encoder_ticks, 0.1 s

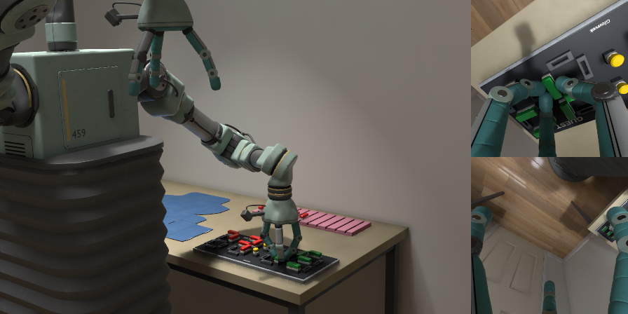R joints 119 23 -78 103 -106 133 129, 382 -65 507, 0 0 -100, 0 100 0, 142, tips 0 -82 147, 71 41 147, -71 41 147. L joints 7 54 -21 118 93 -119 71, 338 366 39, 0 0 -100, -100 8 0, 12, tips 0 17 145, 8 -10 144, -7 -10 143. Torso joints 456. Base. Camera 1074 -830 590, -57 79 -21, 81 58 -3
3404,2305,1163,3218,838,3559,3513,142,0,-82,147,71,41,147,-71,41,147,2124,2664,1805,3395,3108,697,2852,12,0,17,145,8,-10,144,-7,-10,143,456,0,0,2048

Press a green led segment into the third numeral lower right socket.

3403,2305,1164,3219,838,3559,3515,142,0,-82,147,71,41,147,-71,41,147,2151,2711,1802,3441,3180,670,2907,26,0,24,146,18,-12,146,-17,-12,146,457,0,0,2048
